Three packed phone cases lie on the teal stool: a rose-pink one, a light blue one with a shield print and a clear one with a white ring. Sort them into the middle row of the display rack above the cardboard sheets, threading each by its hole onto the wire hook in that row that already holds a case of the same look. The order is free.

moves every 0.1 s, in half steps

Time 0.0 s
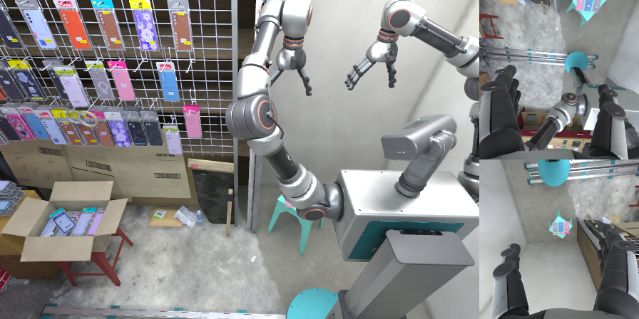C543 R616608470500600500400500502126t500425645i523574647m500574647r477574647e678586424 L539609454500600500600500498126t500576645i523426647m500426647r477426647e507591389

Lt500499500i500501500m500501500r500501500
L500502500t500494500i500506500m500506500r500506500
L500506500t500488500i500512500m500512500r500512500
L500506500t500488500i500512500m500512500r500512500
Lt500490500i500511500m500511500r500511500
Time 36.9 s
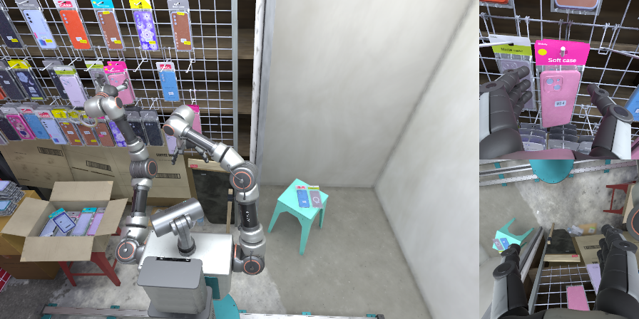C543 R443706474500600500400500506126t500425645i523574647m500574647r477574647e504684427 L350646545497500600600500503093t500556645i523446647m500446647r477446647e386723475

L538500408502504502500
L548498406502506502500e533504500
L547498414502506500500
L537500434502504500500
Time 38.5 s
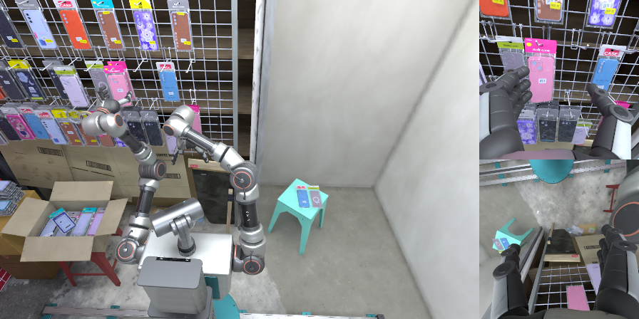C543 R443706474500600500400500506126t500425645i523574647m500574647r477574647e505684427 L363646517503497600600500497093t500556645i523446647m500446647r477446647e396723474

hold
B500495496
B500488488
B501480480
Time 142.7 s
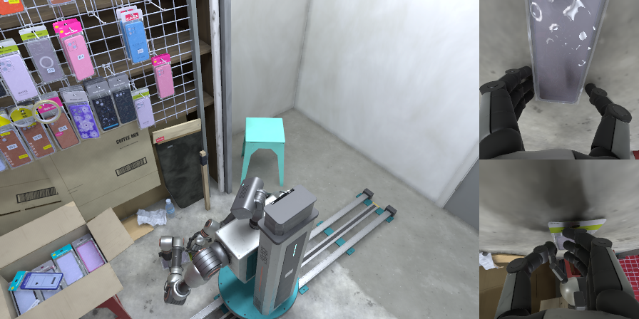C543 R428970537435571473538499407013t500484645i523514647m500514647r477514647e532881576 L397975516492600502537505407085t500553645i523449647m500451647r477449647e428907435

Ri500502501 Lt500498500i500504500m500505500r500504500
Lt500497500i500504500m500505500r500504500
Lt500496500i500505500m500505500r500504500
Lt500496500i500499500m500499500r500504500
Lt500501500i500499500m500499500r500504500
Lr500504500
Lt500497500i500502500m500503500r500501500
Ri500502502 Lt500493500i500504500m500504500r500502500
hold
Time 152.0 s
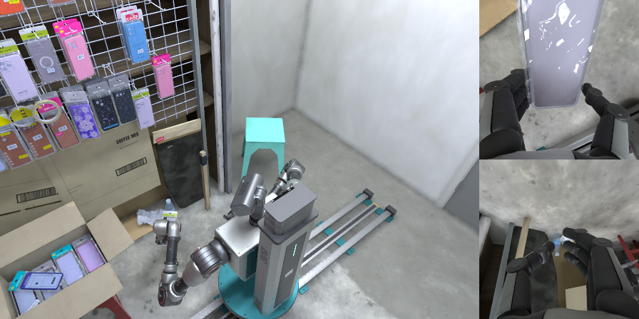C543 R492918565439577520469500405013t500484645i523515647m500514647r477514647e592848603 L405912518499596527600500504071t500546645i523458646m500458646r477458647e424899430

R500456500e502456501 L500456500e499458502
R500448500e502454501 L500450500e498458504
R499450502e502456501 L500450500e498458504
R500458500e500458500 L500458500e500460500
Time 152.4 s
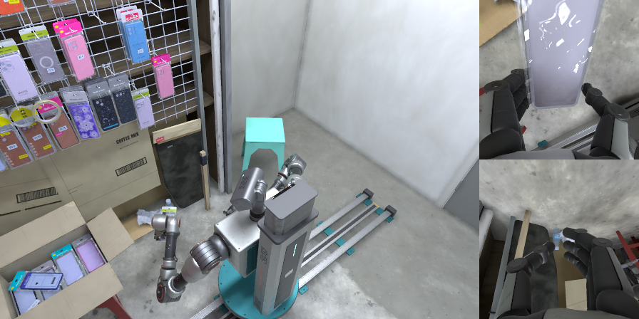C543 R492907565439577520469500405013t500484645i523515647m500514647r477514647e592839603 L405902518499596528600500504071t500546645i523458646m500458646r477458647e423889430

R500464500e500460500 L500462500e501460498
R500462500e500460500 L500462500e501460498
R500460500e500460500 L500460500e500460500
R500458500e502458501 L500458500e500460500
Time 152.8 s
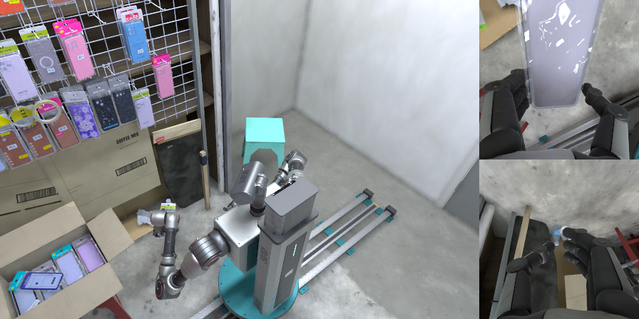C543 R492898565439577520469500405013t500484645i523515647m500514647r477514647e592830603 L405893518499596527600500504071t500546645i523458646m500458646r477458647e423880430

R500460500e500460500 L500460500e500460500
R500462500e500462500 L500462500e501460498
R500460500e500460500 L500460500e501460498
R500460500e500458500 L500460500e501458498
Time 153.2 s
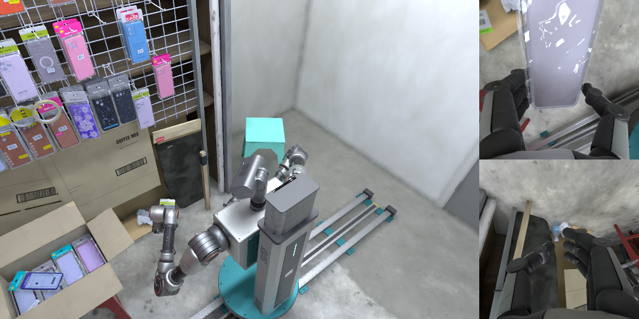C543 R492889565439577520469500405013t500484645i523515647m500514647r477514647e592821603 L405884518499596527600500504071t500546645i523458646m500458646r477458647e423871430

R500458500e500458500 L500458500e501458498
R500456500e500458500 L500456500e500458500
R500458500e500458500 L500458500e500458500
R500458500e500458500 L500458500e500458500
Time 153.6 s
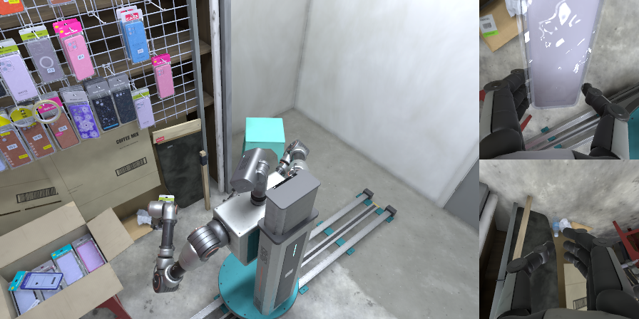C543 R492880565439577520469500405013t500484645i523515647m500514647r477514647e592811603 L405874518499596527600500504071t500546645i523458646m500458646r477458647e423862430

R500458500e500458500 L500458500e500458500
R500458500e500458500 L500456500e500458500
R500458500e500458500 L500458500e500458500
R500458500e500458500 L500458500e501458498
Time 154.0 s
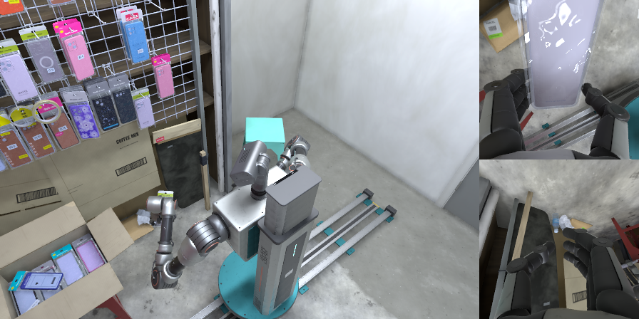C543 R492870565439577520469500405013t500484645i523515647m500514647r477514647e592802603 L405865518499596527600500504071t500546645i523458646m500458646r477458647e423853430

R500458500e500456500 L500458500e500458500
R500460500e500458500 L500460500e501458498
R500458500e500458500 L500458500e498458499
R500458500e500460500 L500458500e498460499
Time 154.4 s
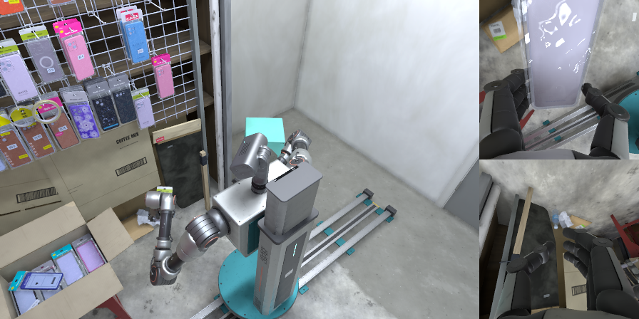C543 R492861565439577520469500405013t500484645i523515647m500514647r477514647e592792603 L405856518499596527600500504071t500546645i523458646m500458646r477458647e423843430

R500460500e500460500 L500460500e500462500
R500462500e500462500 L500460500e501462498
R500462500e500462500 L500462500e501460498
R500466500e500462500 L500466500e502460496
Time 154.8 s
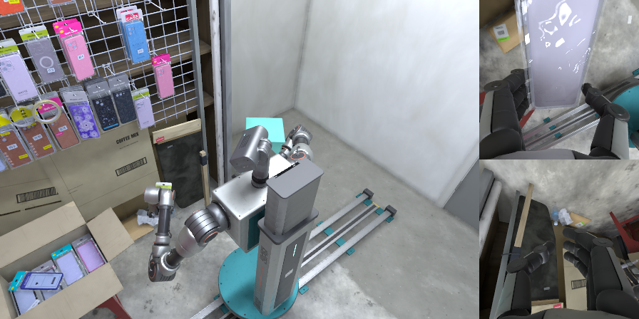C543 R492852565439577520469500405013t500484645i523515647m500514647r477514647e592784603 L405847518499596527600500504071t500546645i523458646m500458646r477458647e423834430

R500474500e498468499 L500474500e506464494
R500482500e498478499 L500482500e503476495
R500490500 L500490500e501490498
hold
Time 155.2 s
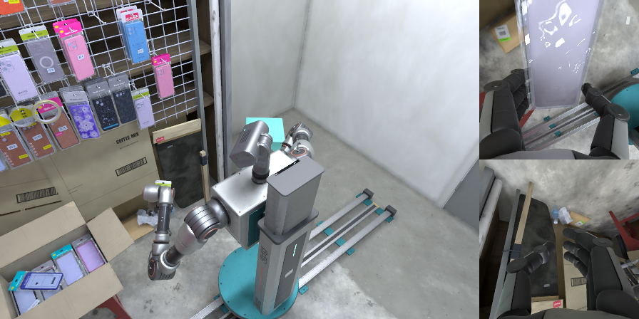C543 R492849565439577520469500405013t500484645i523515647m500514647r477514647e592779603 L405844518499596527600500504071t500546645i523458646m500458646r477458647e424829429

hold
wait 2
B500496497
B500490490
R499500502 B500482483
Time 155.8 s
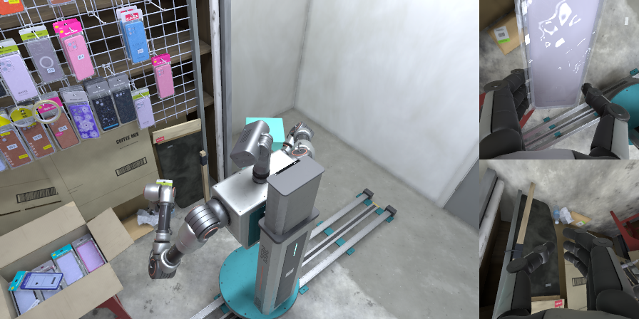C543 R494849566439577520468500405013t500484645i523515647m500514647r477514647e595779603 L406844520499596528600500503071t500546645i523458646m500458646r477458647e425829432

B500475477
B500468471
B501461465
B502455459
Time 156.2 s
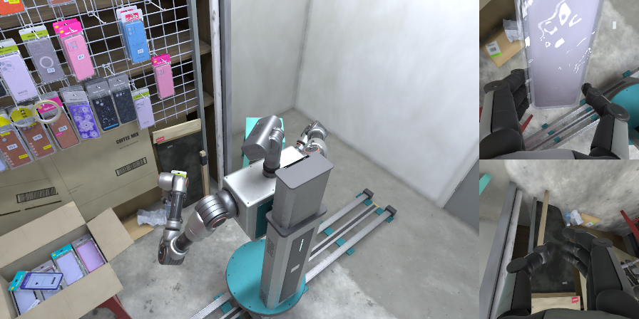C543 R515849579441577526460500408013t500484645i523515647m500514647r477514647e617779606 L424844540502596527600500494071t500546645i523458646m500458646r477458647e433829450

R502500501 B504449455
B506445451
L499500502 B508440447
B512437444
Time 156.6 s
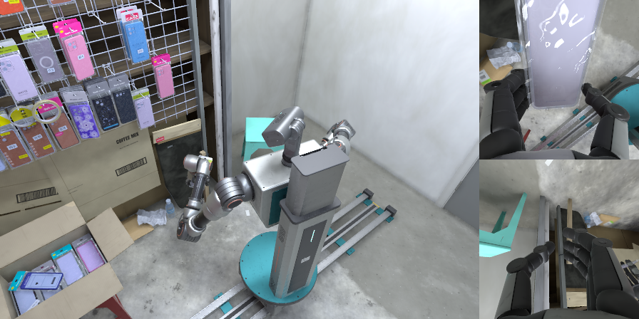C543 R551849597446577534446500416013t500484645i523515647m500514647r477514647e657779608 L455844573506596527598500479071t500546645i523458646m500458646r477458647e451829482

B515435442
B518434440
B522434439
B525435440
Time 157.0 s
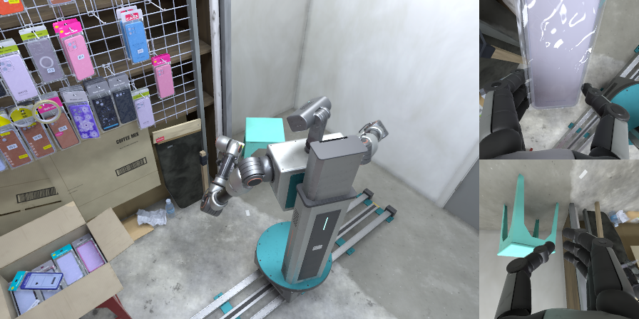C543 R596849616453577544432500427013t500484645i523515647m500514647r477514647e702779608 L497844610510596525592500461071t500546645i523458646m500458646r477458647e477829522

B527437441
B529440442
B530445445
B531450448
